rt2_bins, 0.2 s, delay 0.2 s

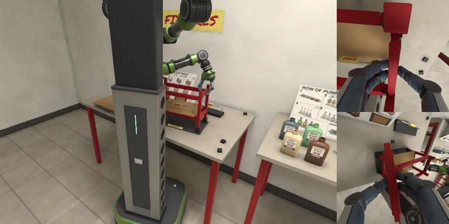R 551 160 1161, -31 -51 -80, -3 -84 55, 9, tips 0 -15 145, 12 11 147, -12 12 146. L 298 -278 1011, -16 10 -98, -19 -98 -7, 10, tips 0 14 144, 12 -12 146, -12 -12 147. Base. Camera -970 -418 1477, 86 27 -44, 30 -95 1

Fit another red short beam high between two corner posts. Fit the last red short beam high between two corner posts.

0 128 128 128 128 128 128 255 128 128 128 128 128 128 128 128 128 128 128 124 130 131 128 255 128 128 128 128 128 128 128 128 128 128 128 128
